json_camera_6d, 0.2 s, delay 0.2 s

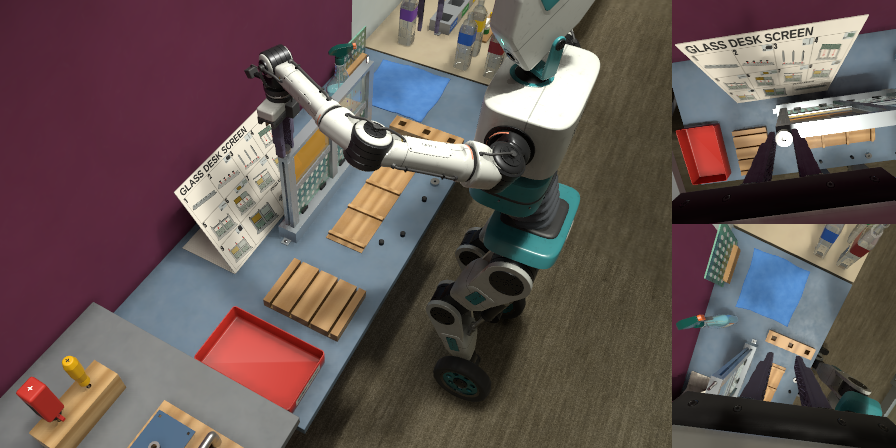R 276 -590 1774, 1 64 77, 97 19 -17, 39. L -131 -196 1515, 1 64 77, 49 -68 55, 29. Base. Camera 2108, -1 -64 -77
{"right": {"position": [0.276, -0.590, 1.774], "rotation": [0.250, -0.744, 0.620, 0.968, 0.186, -0.167], "gripper": 0.039}, "left": {"position": [-0.131, -0.196, 1.515], "rotation": [-0.874, -0.368, 0.317, 0.486, -0.677, 0.553], "gripper": 0.029}, "base": [0.000, 0.000, 0.000]}

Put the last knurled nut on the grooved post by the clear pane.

{"right": {"position": [0.277, -0.590, 1.774], "rotation": [0.250, -0.744, 0.620, 0.968, 0.187, -0.167], "gripper": 0.039}, "left": {"position": [-0.131, -0.190, 1.521], "rotation": [-0.874, -0.368, 0.317, 0.486, -0.677, 0.553], "gripper": 0.000}, "base": [0.000, 0.000, 0.000]}
